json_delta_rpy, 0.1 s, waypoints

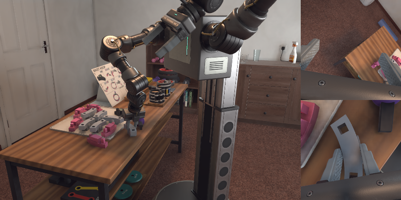R 348 -108 50, 3 -39 -92, -100 -6 0, 33. L 420 377 521, 73 -16 -66, -3 -98 21, 110. Base. Camera 698 1062 597, -35 -88 -31, -93 37 0

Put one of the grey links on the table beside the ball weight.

{"right": {"position": {"x": 0.0, "y": -0.2, "z": 0.5}, "grip": 0.42}, "left": {"position": {"x": 0.4, "y": -1.3, "z": 0.0}}, "base": {"forward": -0.2, "left": 0.0, "turn_left": 0.0}}
